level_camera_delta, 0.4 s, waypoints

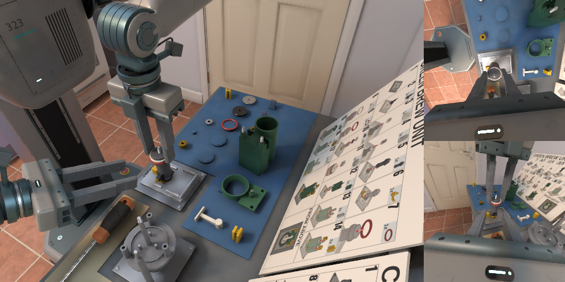R -195 452 377, 76 34 55, 58 0 -81, 46. L -129 440 425, 0 100 0, 87 0 -48, 42. Camera 538, -3 70 72, 100 4 0

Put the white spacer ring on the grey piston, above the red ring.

R500500500 L500501500500500500511
